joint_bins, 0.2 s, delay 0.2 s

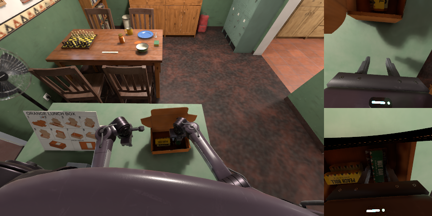R joints 12 3 -30 66 -28 -73 44, 437 -54 38, 0 -1 -100, 21 -98 1, 44. L joints -14 -3 13 105 -55 -89 -37, 352 232 128, 1 0 -100, -98 -20 -1, 46. Torso joints 930. Base. Camera 124 10 850, 56 7 -83, 13 -99 0

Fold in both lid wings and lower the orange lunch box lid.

119 126 139 153 118 108 130 102 101 170 98 165 149 178 158 100 127 128 128 128
